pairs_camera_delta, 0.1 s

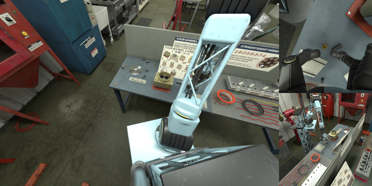R 433 0 884, -1 51 86, -23 -84 49, 27, tips 0 -27 158, 30 124 157, 0 24 160, -30 122 159. Base. Camera 1615, 0 -55 -83

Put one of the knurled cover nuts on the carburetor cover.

position x=+2 y=+13 z=+22 rotation rx=+0.0 ry=+0.0 rz=+0.0 grip=+1 thumb thumb_x=+0 thumb_y=+1 thumb_z=+0 index index_x=+0 index_y=+1 index_z=+0 middle middle_x=+0 middle_y=+0 middle_z=+0 ring ring_x=+0 ring_y=+3 ring_z=-3 | base forward=+0 left=+0 turn_left=+0.0
